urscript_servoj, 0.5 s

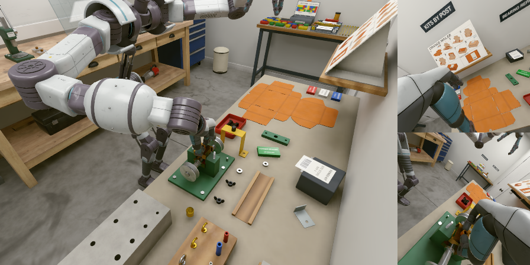R joints 95 75 -76 90 124 -71 -83, 655 -466 113, 12 5 -99, 4 100 5, 3, tips 24 39 133, 27 70 134, 9 56 79. L joints 110 43 -48 115 68 -112 57, 659 163 462, 0 0 -100, -100 0 0, 119, tips 22 14 152, 30 -130 154, 6 -130 154. Torso joints 480. Base. Camera 875 -1007 656, -32 71 -63, 91 42 0
servoj([1.6501, 1.3148, -1.3291, 1.5691, 2.1612, -1.2408, -1.4556]) # right
rq_move(248) # right
set_thumb([0.024, 0.039, 0.133]) # right
set_index([0.027, 0.070, 0.134]) # right
set_middle([0.009, 0.056, 0.079]) # right
servoj([1.9208, 0.7435, -0.8360, 1.9993, 1.1862, -1.9469, 0.9963]) # left
rq_move(0) # left
set_thumb([0.022, 0.014, 0.152]) # left
set_index([0.030, -0.130, 0.154]) # left
set_middle([0.006, -0.130, 0.154]) # left
set_torso([0.480])
set_base([0.000, 0.000, 0.0000])

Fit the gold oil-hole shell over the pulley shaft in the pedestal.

servoj([1.6427, 1.3147, -1.3315, 1.5717, 2.1574, -1.2396, -1.4527]) # right
rq_move(255) # right
set_thumb([0.025, 0.048, 0.129]) # right
set_index([0.029, 0.060, 0.129]) # right
set_base([0.000, 0.000, -0.0003])
